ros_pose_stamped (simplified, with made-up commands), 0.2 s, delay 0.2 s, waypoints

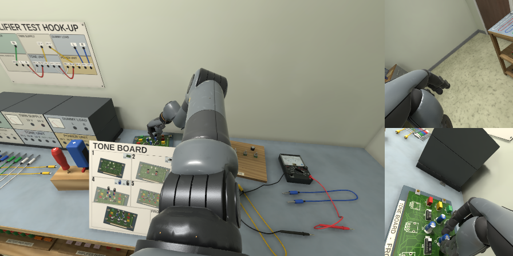R 342 -771 41, 5 -3 -100, 94 -32 5, 0, tips 16 36 124, 24 58 125, 6 45 64, -14 43 57. L 556 242 384, 0 0 -100, -100 0 0, 96, tips 17 13 122, 29 -106 123, 6 -107 125, -18 -107 121. Base. Head -83 35. Camera 61 -87 609, 10 -81 -58, -99 -12 0
right_pose: {position: {x: 0.3424, y: -0.7711, z: 0.0408}, orientation: {x: 0.814, y: 0.581, z: 0.011, w: 0.025}}
right_gripper: {position: 0.0000}
right_thumb: {thumb_x: 0.0163, thumb_y: 0.0355, thumb_z: 0.1236}
right_index: {index_x: 0.0245, index_y: 0.0577, index_z: 0.1246}
right_middle: {middle_x: 0.0056, middle_y: 0.0451, middle_z: 0.0638}
right_ring: {ring_x: -0.0136, ring_y: 0.0429, ring_z: 0.0566}
left_pose: {position: {x: 0.5561, y: 0.2417, z: 0.3837}, orientation: {x: 0.707, y: -0.707, z: 0.000, w: 0.000}}
left_gripper: {position: 0.0960}
left_thumb: {thumb_x: 0.0169, thumb_y: 0.0127, thumb_z: 0.1219}
left_index: {index_x: 0.0291, index_y: -0.1060, index_z: 0.1235}
left_middle: {middle_x: 0.0056, middle_y: -0.1069, middle_z: 0.1246}
left_ring: {ring_x: -0.0180, ring_y: -0.1070, ring_z: 0.1210}
base: {forward: 0.0000, left: 0.0000, turn_left: 0.000}
head: {pan: -1.450, tilt: 0.619}

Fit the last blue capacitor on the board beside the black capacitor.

right_pose: {position: {x: 0.3425, y: -0.7714, z: 0.0345}, orientation: {x: 0.814, y: 0.581, z: 0.011, w: 0.025}}
right_thumb: {thumb_x: 0.0191, thumb_y: 0.0464, thumb_z: 0.1205}
right_index: {index_x: 0.0235, index_y: 0.0467, index_z: 0.1205}
right_middle: {middle_x: 0.0056, middle_y: 0.0452, middle_z: 0.0638}
right_ring: {ring_x: -0.0135, ring_y: 0.0430, ring_z: 0.0567}
left_pose: {position: {x: 0.5560, y: 0.2424, z: 0.3838}, orientation: {x: 0.707, y: -0.707, z: 0.000, w: 0.000}}
base: {forward: 0.0000, left: -0.0001, turn_left: 0.000}
head: {pan: -1.432, tilt: 0.618}
